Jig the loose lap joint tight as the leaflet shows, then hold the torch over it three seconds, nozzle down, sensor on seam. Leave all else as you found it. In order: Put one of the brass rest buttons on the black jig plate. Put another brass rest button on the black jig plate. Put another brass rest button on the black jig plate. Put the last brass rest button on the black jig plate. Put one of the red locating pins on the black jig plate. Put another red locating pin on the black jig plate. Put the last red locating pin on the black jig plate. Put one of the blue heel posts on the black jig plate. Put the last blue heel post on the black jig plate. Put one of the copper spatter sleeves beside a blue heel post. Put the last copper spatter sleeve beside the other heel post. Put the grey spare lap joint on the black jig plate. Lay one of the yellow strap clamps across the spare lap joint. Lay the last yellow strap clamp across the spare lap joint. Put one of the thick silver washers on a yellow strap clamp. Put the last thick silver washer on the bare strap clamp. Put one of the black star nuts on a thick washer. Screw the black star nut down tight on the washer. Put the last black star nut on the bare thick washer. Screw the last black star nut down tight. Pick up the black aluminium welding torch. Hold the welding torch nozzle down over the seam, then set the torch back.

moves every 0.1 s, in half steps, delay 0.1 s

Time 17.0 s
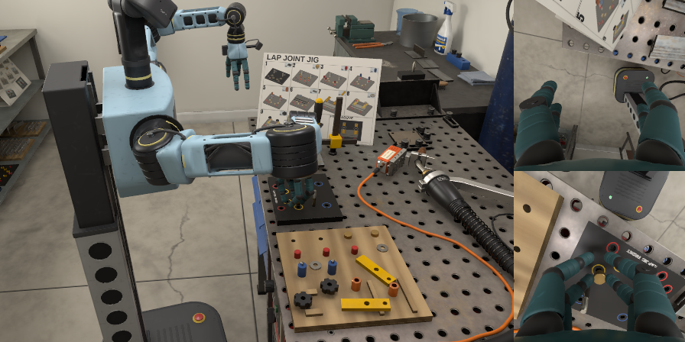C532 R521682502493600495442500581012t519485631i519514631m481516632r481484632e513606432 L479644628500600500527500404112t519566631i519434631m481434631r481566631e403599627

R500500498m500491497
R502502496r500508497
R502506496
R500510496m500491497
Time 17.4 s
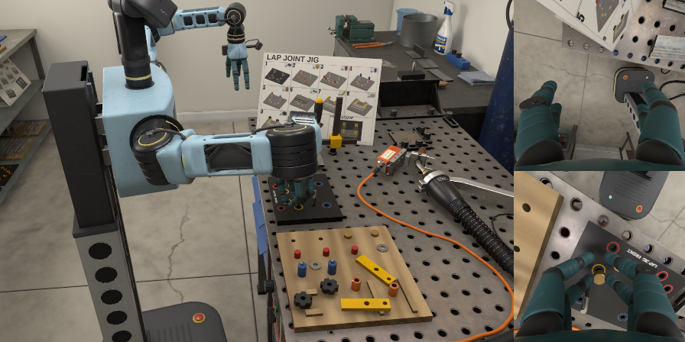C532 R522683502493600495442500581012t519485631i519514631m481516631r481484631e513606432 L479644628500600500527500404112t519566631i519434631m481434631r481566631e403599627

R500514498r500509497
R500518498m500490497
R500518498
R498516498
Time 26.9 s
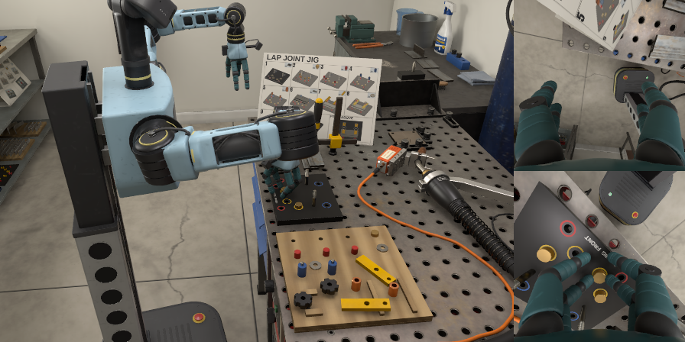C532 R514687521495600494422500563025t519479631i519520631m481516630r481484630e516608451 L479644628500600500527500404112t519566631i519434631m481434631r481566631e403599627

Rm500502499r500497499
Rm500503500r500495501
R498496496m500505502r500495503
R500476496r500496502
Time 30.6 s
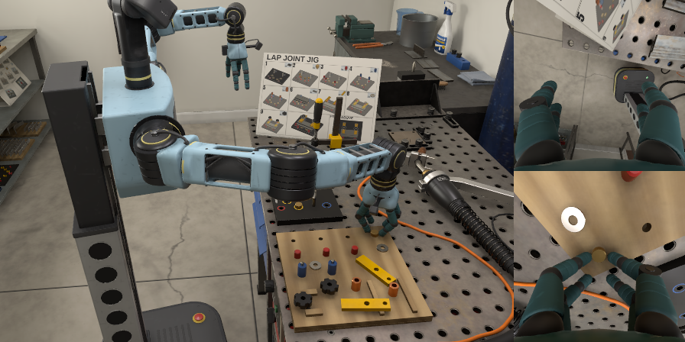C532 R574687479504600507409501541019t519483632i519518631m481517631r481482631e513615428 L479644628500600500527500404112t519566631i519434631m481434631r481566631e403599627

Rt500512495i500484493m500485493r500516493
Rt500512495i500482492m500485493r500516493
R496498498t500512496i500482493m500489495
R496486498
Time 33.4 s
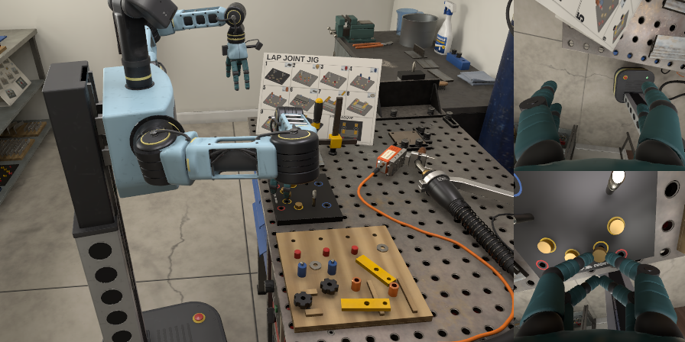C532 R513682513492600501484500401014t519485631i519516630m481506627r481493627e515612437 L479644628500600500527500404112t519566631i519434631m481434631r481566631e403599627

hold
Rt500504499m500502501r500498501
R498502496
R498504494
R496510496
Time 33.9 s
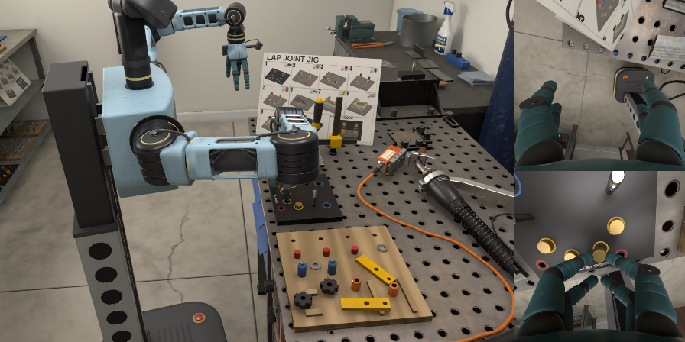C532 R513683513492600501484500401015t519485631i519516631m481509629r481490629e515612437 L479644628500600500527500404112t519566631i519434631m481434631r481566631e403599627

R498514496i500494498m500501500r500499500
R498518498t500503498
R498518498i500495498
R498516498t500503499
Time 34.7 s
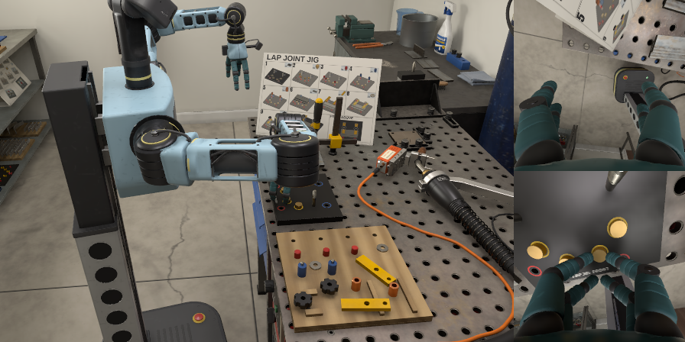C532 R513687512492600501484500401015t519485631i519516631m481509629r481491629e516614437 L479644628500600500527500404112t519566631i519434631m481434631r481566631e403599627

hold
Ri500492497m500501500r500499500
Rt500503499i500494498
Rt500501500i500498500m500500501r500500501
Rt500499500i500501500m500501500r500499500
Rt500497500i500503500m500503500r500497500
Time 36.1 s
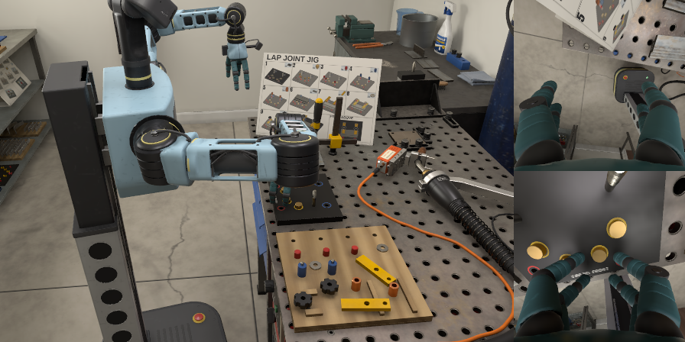C532 R513686512492600501484500401038t519472631i519527631m481522631r481478631e515613437 L479644628500600500527500404112t519566631i519434631m481434631r481566631e403599627

R511460432500476494500t500504500i500496500m500499500r500501500
R516470409500466492500t500501501i500501501
R519476397498460492500t500502500i500496499m500498499r500502499
R519482393498456490500t500502501i500501501m500503501r500497501
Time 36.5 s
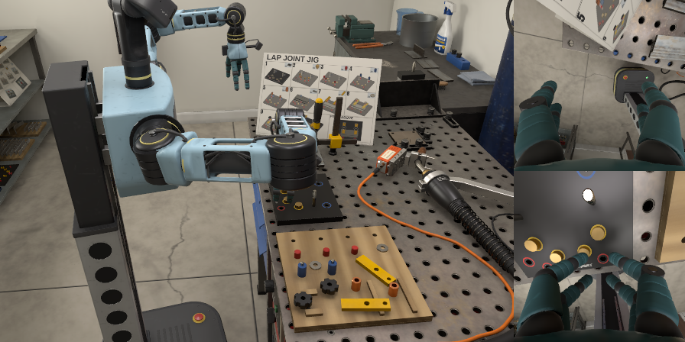C532 R515680503496600501495501400028t519477631i519521631m481519630r481481630e513610427 L479644628500600500527500404112t519566631i519434631m481434631r481566631e403599627

R521484393498454490500
R521486395500452490500i500502501
R519486395500452490500
R519484393502452490500
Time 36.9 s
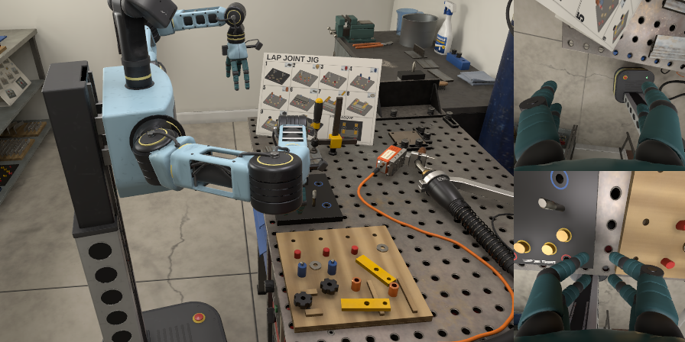C532 R519677485502600501522501402026t519479632i519521631m481521631r481479631e504610410 L479644628500600500527500404112t519566631i519434631m481434631r481566631e403599627

R519484391502454490500
R519488393502458492500
R519494401502464494500
R513508425500472496500
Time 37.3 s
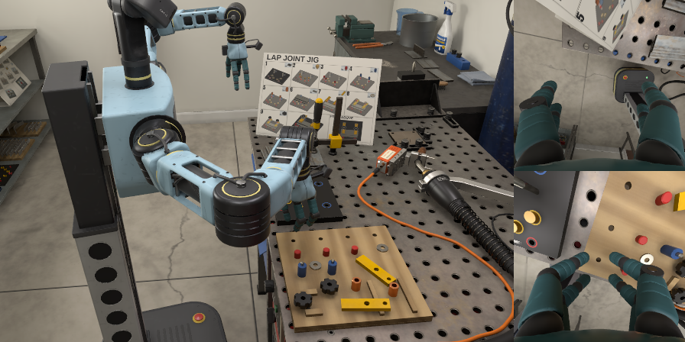C532 R523674467507600504547501412026t519479632i519521631m481521631r481478631e489614394 L479644628500600500527500404112t519566631i519434631m481434631r481566631e403599627

R508518448500482498500
R503518472
hold
R500504496
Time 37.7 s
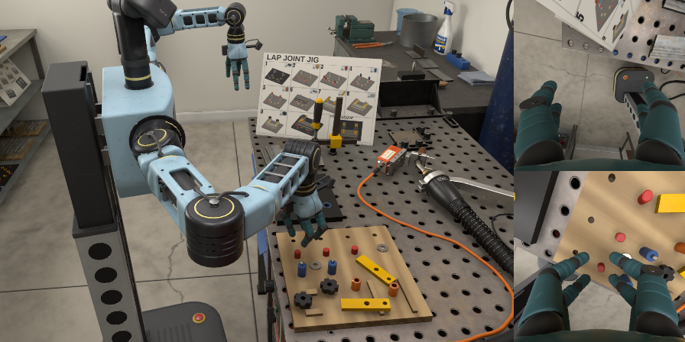C532 R525676457508600506558501419026t519479632i519521631m481522631r481478631e480617389 L479644628500600500527500404112t519566631i519434631m481434631r481566631e403599627

hold
hold
hold
R496514498500500498500
R494530496
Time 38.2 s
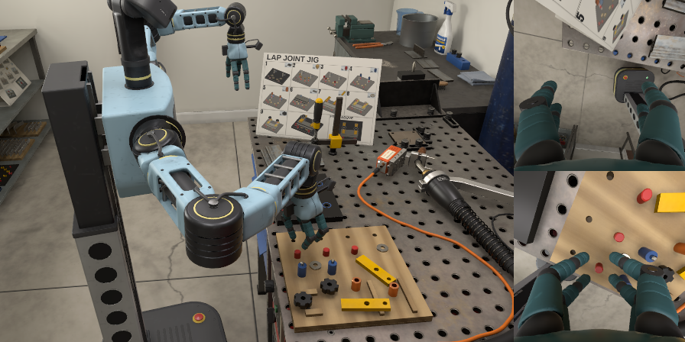C532 R525677456508600506558500419026t519479632i519521631m481522631r481478631e480617388 L479644628500600500527500404112t519566631i519434631m481434631r481566631e403599627

R494540496
R494542498
R496534498
R498526498
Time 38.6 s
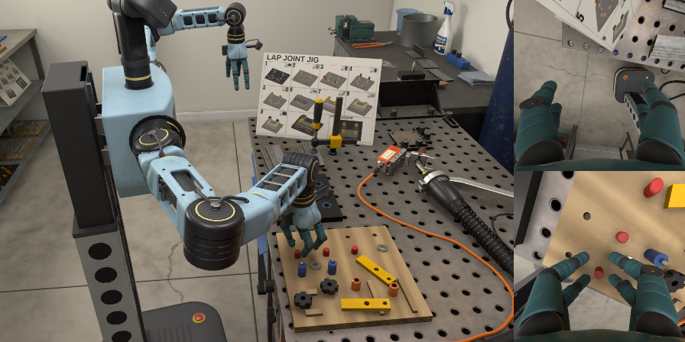C532 R525683456508599506558500419026t519479632i519521631m481522631r481478631e480618388 L479644628500600500527500404112t519566631i519434631m481434631r481566631e403599627

R498514498
hold
hold
Rt500506500i500495500m500495500r500506500
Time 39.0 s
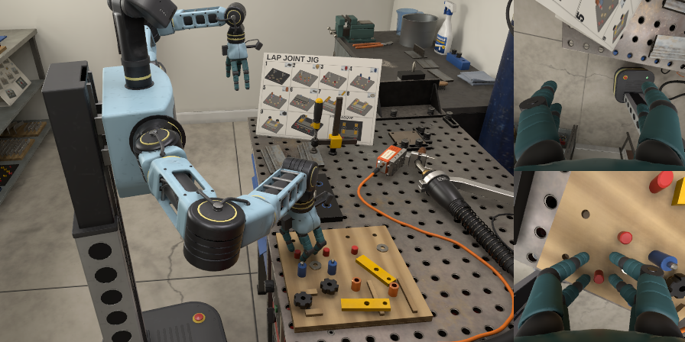C532 R524686456508599506558500419026t519479632i519521631m481522631r481478631e480619388 L479644628500600500527500404112t519566631i519434631m481434631r481566631e403599627

hold
Rt500506500i500495500m500494500r500506500
Rt500504500i500495500m500494500r500505500
Rt500505498i500495498m500494498r500506498
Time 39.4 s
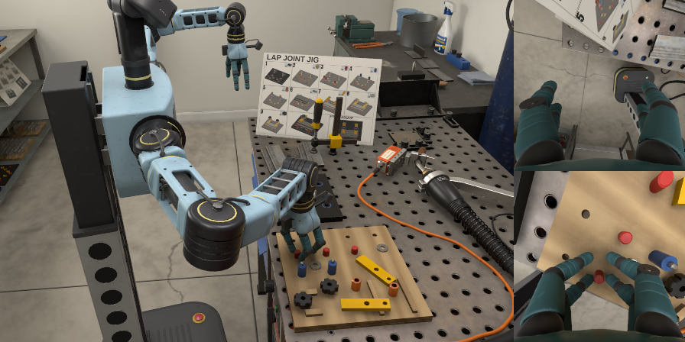C532 R524686456508599506558500419015t519485632i519516631m481516631r481484631e480619388 L479644628500600500527500404112t519566631i519434631m481434631r481566631e403599627

Rt500509496i500488495m500488495r500512495
R498496500t500501500i500499500m500498500r500502500
R498484500t500497501m500498500r500502500
R498470502
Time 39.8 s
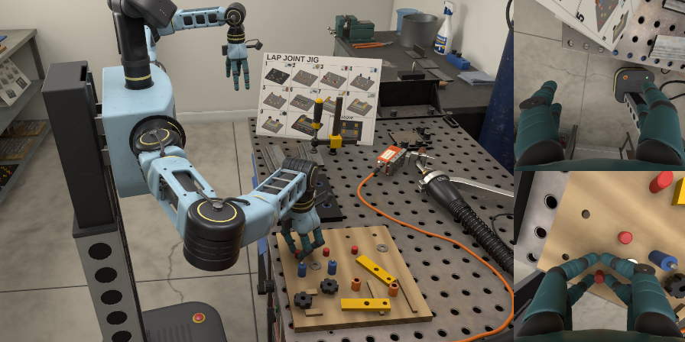C532 R524686456508599506558500419003t519490630i519510629m481514631r481486631e480619388 L479644628500600500527500404112t519566631i519434631m481434631r481566631e403599627

R497460512
R495460526500496500500m500497499r500504499
R493468556500488500500m500496499e545478528
R490478582500482500500e568470545
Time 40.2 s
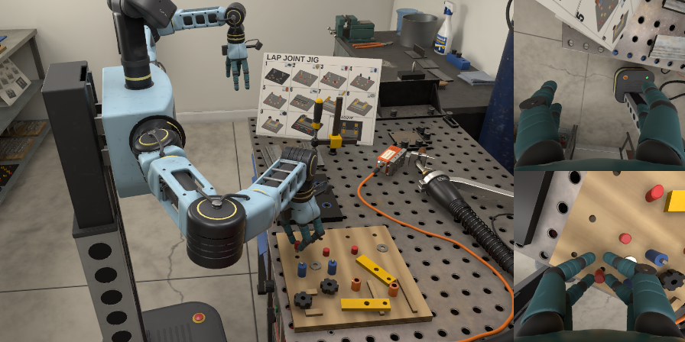C532 R524680459509599506559500420009t519487631i519513631m481515631r481486632e481618389 L479644628500600500527500404112t519566631i519434631m481434631r481566631e403599627

R487488606500476500500r500504499
R487494620500470500500m500495499
R484496627500466500500r500505498
R482496631502464500500
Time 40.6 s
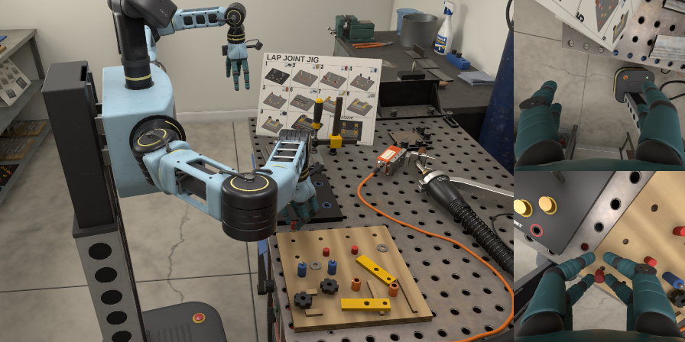C532 R522678477508600506571499429009t519487631i519513631m481514632r481486632e494613399 L479644628500600500527500404112t519566631i519434631m481434631r481566631e404599627

R482496631502462500500e577478610
R482496631502462500500m500494498r500505498
R482496631502460500500r500506498
R482496631502460500500
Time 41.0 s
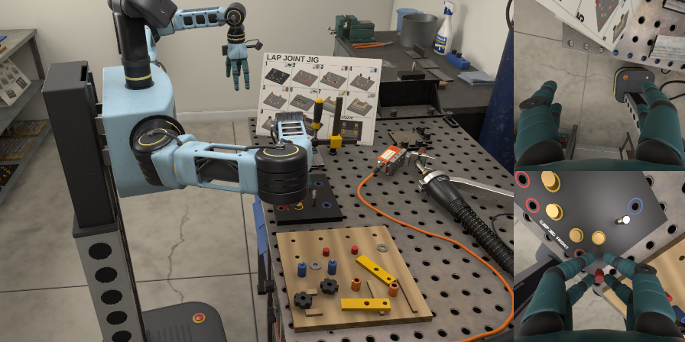C532 R520677499506600507584499446009t519487631i519513631m481514632r481486631e508609418 L479644628500600500527500404112t519566631i519434631m481434631r481566631e403599627

R484496631502462500500
R484496631504462500500m500493497
R484496629504464500500e514500623
R482498625504468498500r500507498e507506620
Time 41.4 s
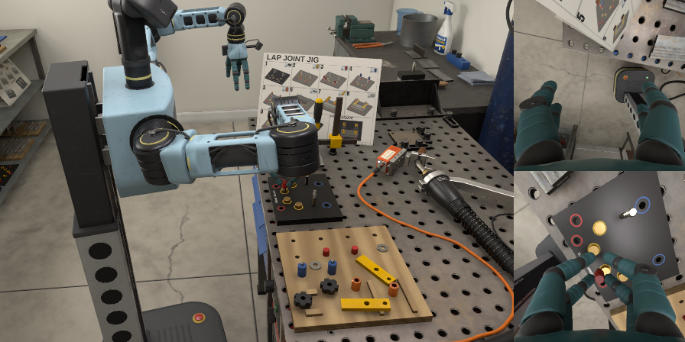C532 R517677522503600508594500467009t519487631i519513631m481514632r481486631e515609439 L479644628500600500527500404112t519566631i519434631m481434631r481566631e403599627

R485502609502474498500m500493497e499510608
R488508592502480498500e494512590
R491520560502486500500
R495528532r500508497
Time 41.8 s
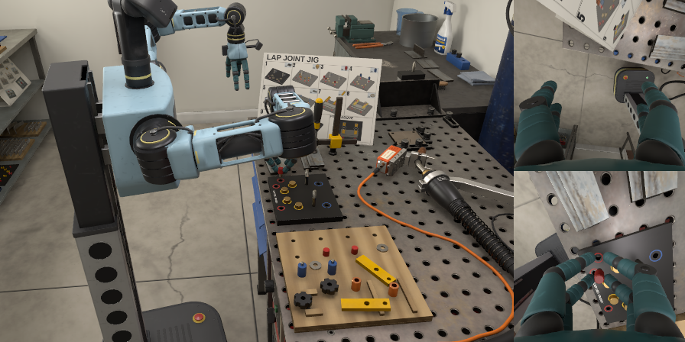C532 R515677540502600508598500481009t519487631i519513631m481513631r481486632e516610458 L479644628500600500527500404112t519566631i519434631m481434631r481566631e403599627

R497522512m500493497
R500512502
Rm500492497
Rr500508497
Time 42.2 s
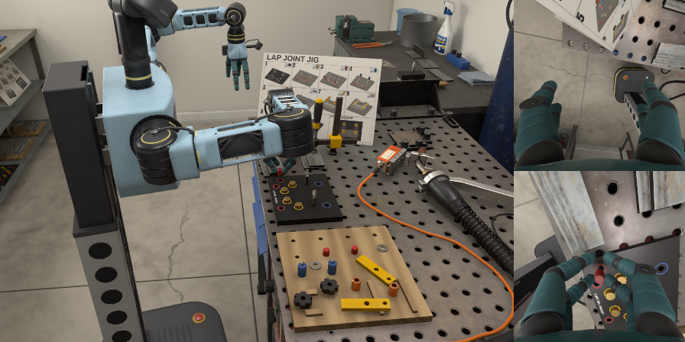C532 R514681543502600509599500483009t519487631i519513631m481514631r481486632e515612463 L479644628500600500527500404112t519566631i519434631m481434631r481566631e403599627

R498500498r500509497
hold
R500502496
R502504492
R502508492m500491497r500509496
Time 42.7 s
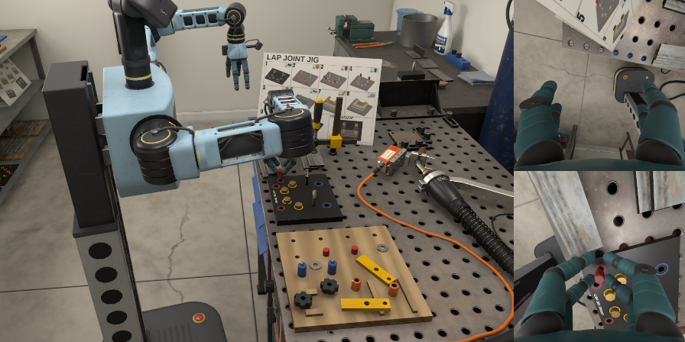C532 R515681543502600509599500483009t519487631i519513631m481514631r481486631e515612463 L479644628500600500527500404112t519566631i519434631m481434631r481566631e403599627

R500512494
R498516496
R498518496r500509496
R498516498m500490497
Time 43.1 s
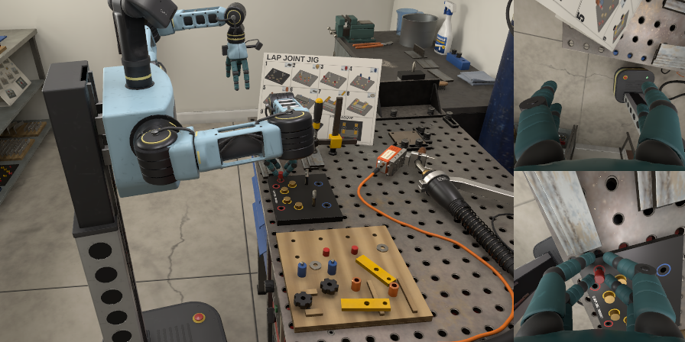C532 R515684543502600509599500483009t519487631i519513631m481514631r481487631e515613462 L479644628500600500527500404112t519566631i519434631m481434631r481566631e403599627

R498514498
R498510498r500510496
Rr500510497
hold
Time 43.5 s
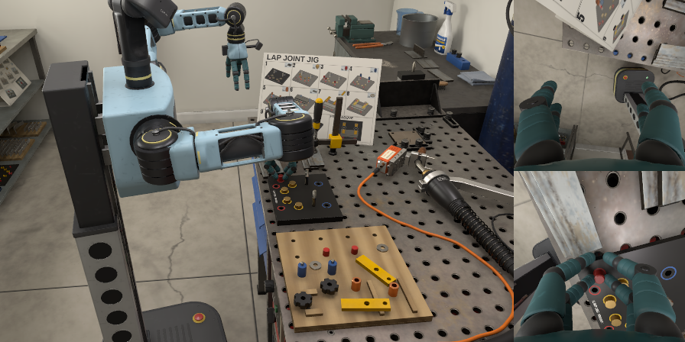C532 R515686543502600509599500483009t519487631i519513631m481514631r481487631e515614462 L479644628500600500527500404112t519566631i519434631m481434631r481566631e403599627

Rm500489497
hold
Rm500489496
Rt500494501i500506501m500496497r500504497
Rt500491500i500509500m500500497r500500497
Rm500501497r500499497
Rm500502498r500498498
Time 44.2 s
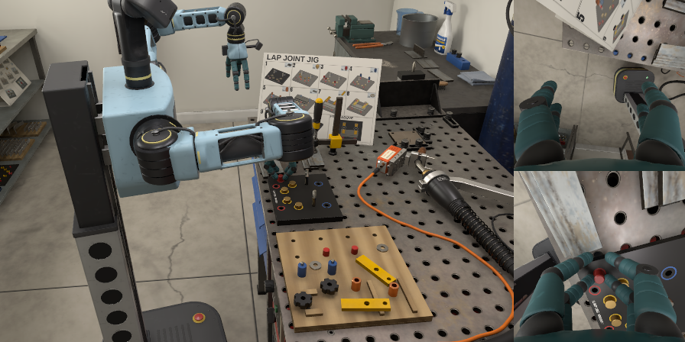C532 R515686543502600509599500483019t519482631i519517631m481514631r481486630e515614463 L479644628500600500527500404112t519566631i519434631m481434631r481566631e403599627

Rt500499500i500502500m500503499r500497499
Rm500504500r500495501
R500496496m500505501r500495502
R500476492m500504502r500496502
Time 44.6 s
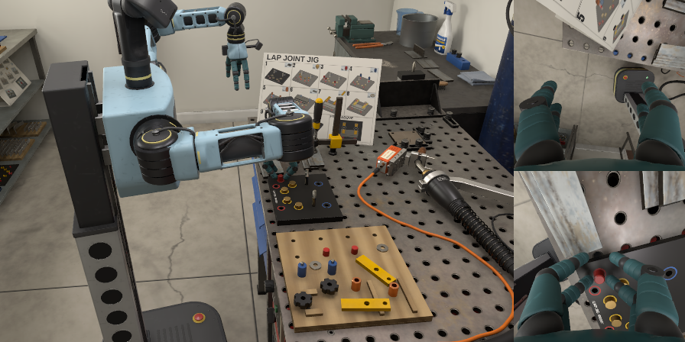C532 R515686543502600509599500483027t519478631i519521631m481517629r481483629e515614462 L479644628500600500527500404112t519566631i519434631m481434631r481566631e403599627

R501456484500504500500
R506448458498512500500
R513452429494520502500
R521466397490530504500
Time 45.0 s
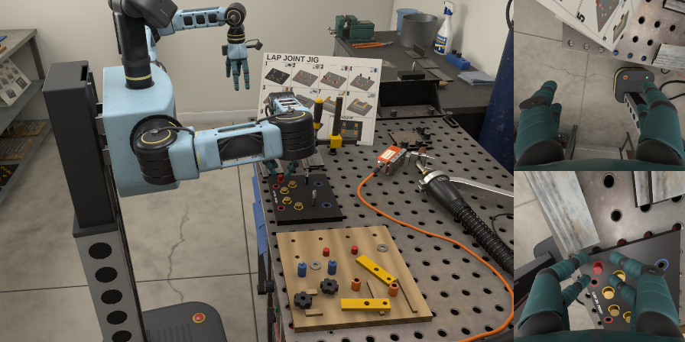C532 R515681540502600509598500481027t519478631i519521631m481521631r481479631e516612459 L479644628500600500527500404112t519566631i519434631m481434631r481566631e403599627

R526478377488538503500
R526488367488544505500
R526490365486546507500
R526492367486548509500
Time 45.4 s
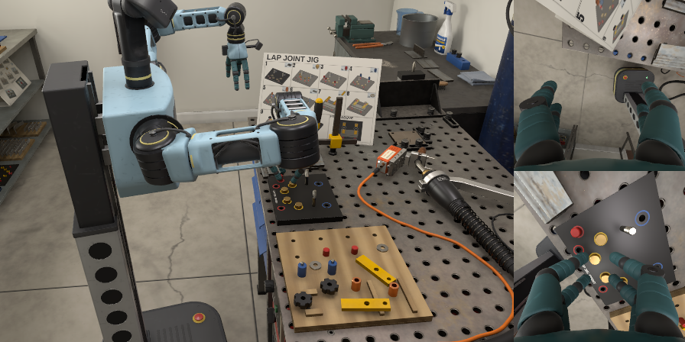C532 R520676521502600504592500462027t519478631i519521631m481521631r481479631e516608444 L479644628500600500527500404112t519566631i519434631m481434631r481566631e403599627

R526494369486548509500e476492409
R526494371488548509500
R526494371488548509500
R526494369487548511500
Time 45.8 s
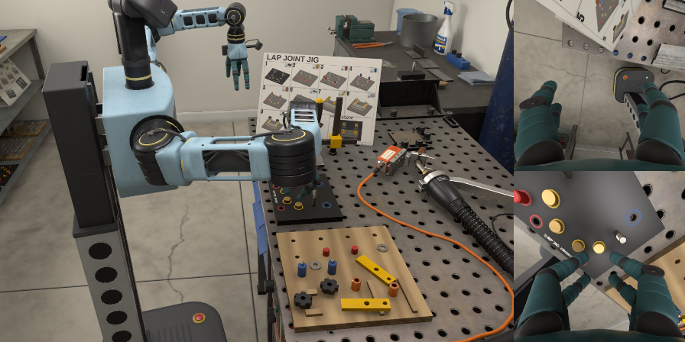C532 R524675499497600497578500438027t519478631i519521631m481521631r481479631e512607427 L479644628500600500527500404112t519566631i519434631m481434631r481566631e403599627

R526494367487548511500
R528494363489548514500
R528494363491546514500
R526496369491540512500e451510436
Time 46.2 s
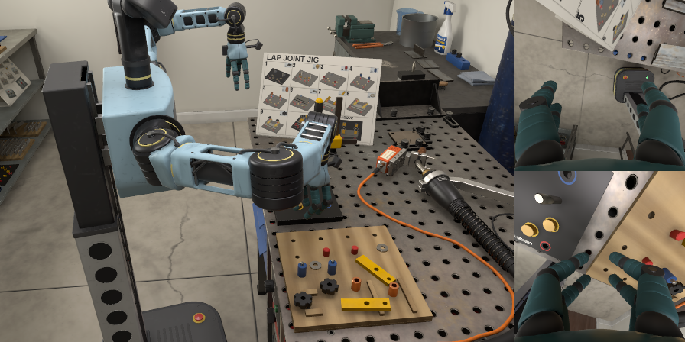C532 R529674477489599493558501418027t519478631i519521631m481521631r481479631e505609411 L479644628500600500527500404112t519566631i519434631m481434631r481566631e403599627

R523502381494534510500e456510448
R518514409494526506500e469506467
R511524438496516504500e481510479
R505522468
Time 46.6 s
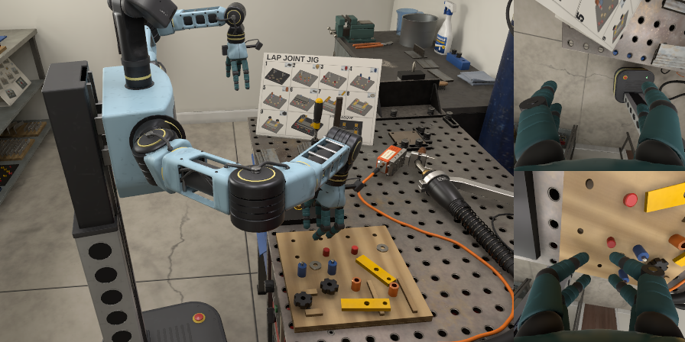C532 R534674457481598494539501408027t519478631i519521631m481521631r481479631e497611401 L479644628500600500527500404112t519566631i519434631m481434631r481566631e403599627

R501512486
hold
hold
hold
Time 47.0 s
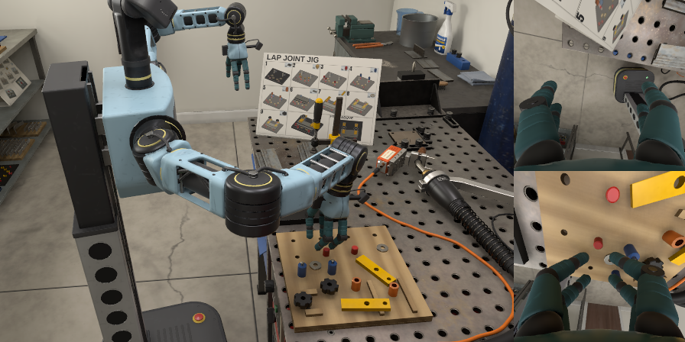C532 R534677453481598493536500407027t519478631i519521631m481521631r481479631e495612400 L479644628500600500527500404112t519566631i519434631m481434631r481566631e403599627

R496514498500502502500
R494528500498502502500
R494538500
R496538500
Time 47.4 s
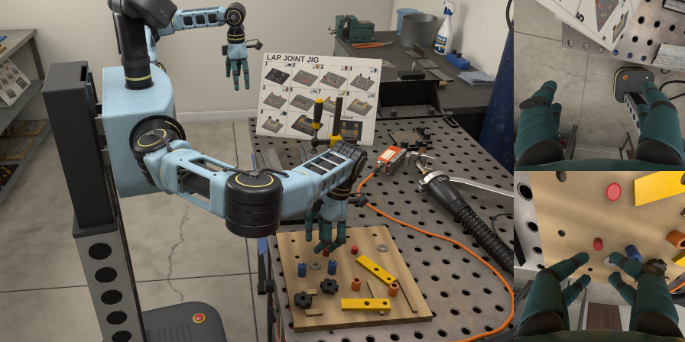C532 R534680453479598492535500406027t519478631i519521631m481521631r481479631e496612400 L479644628500600500527500404112t519566631i519434631m481434631r481566631e403599627

R498532498
R498524500
hold
hold
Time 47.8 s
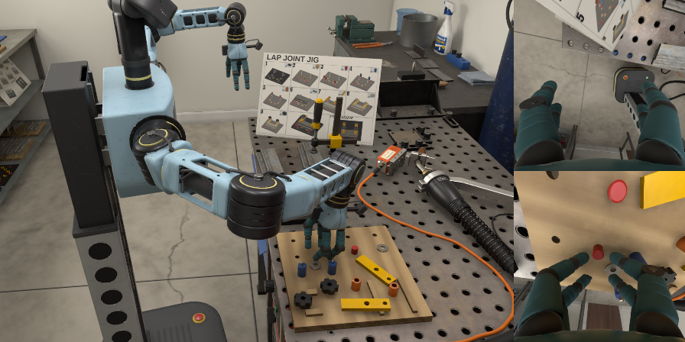C532 R534685453479598492535500406027t519478631i519521631m481521631r481479631e497614401 L479644628500600500527500404112t519566631i519434631m481434631r481566631e403599627

R498502498
R498500498t500505500i500495500m500495500r500504500
hold
Rt500505500i500495500m500495500r500504500
Rt500505500i500495500m500495500r500504500
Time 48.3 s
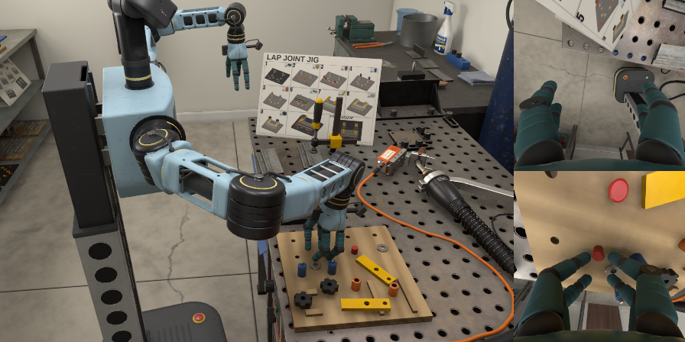C532 R534685453480598492535500406020t519482631i519518631m481518631r481481631e497614401 L479644628500600500527500404112t519566631i519434631m481434631r481566631e403599627

Ri500496500m500496500r500504500
Rt500501500i500499500m500499500r500500501
Rt500503499i500495498m500495498r500504499
Rt500506497i500490496m500491496r500509496
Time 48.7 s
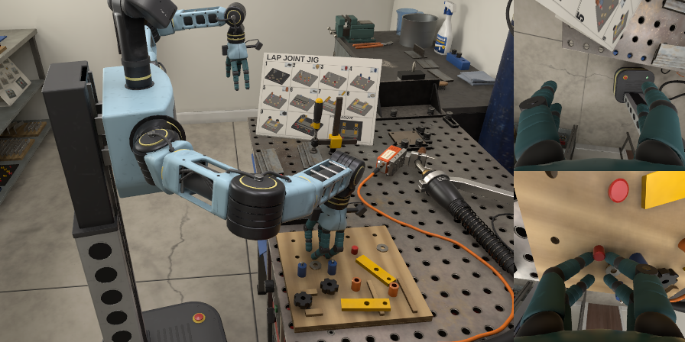C532 R534685453480598492535500406013t519486631i519515631m481514631r481485631e497614401 L479644628500600500527500404112t519566631i519434631m481434631r481566631e403599627

R498498498t500505498i500493497m500493497r500507497
R498484500t500505498i500492497m500495498r500505498
R498470502
R496460510500498500500i500493498
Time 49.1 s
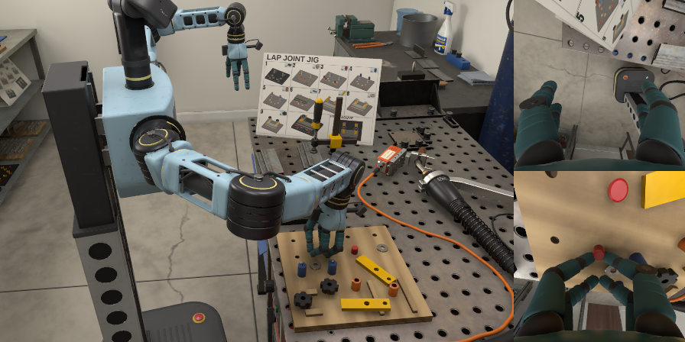C532 R534685453480598492535500406009t519487630i519512630m481507628r481492628e497614401 L479644628500600500527500404112t519566631i519434631m481434631r481566631e403599627

R491460524500494500500t500505499i500493498m500497499r500503499
R482468551500484500500m500496499r500504499
R475478575500474500500t500496502i500506503m500506503r500495503
R468486597500464502500i500507503m500507503e546480556
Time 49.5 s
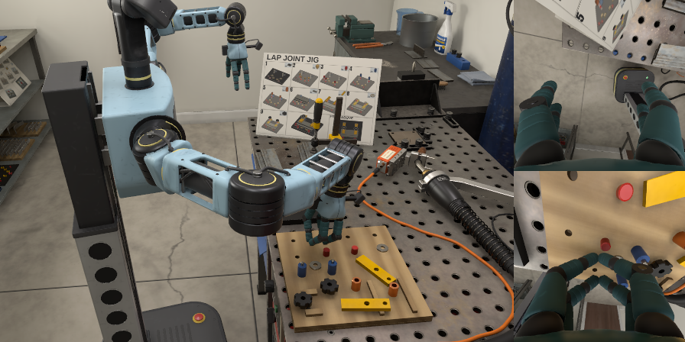C532 R533679457480598491538500408000t518492629i519506628m481506628r481492628e498612402 L479644628500600500527500404112t519566631i519434631m481434631r481566631e403599627

R463492606500458502500e553482572
R463496608500454500500e551484576
R463498604502452500500e546488580
R463498600502452500500e542492584
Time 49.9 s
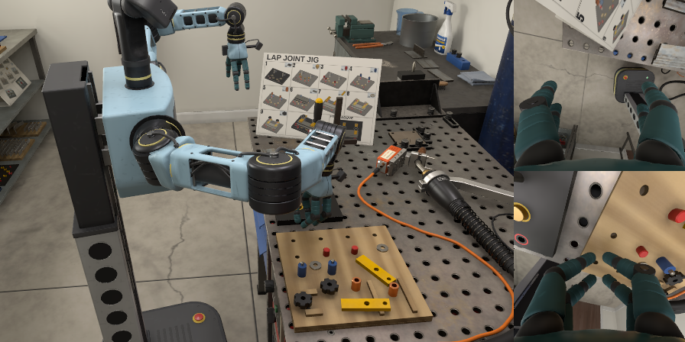C532 R527677474482597486559499419008t518488631i519512631m481512631r481488631e506609413 L479644628500600500527500404112t519566631i519434631m481434631r481566631e403599627

R463496598502452500500e538492590
R465496599502454500500e534496594
R465498599502454500500e528494595
R465498601502454502500
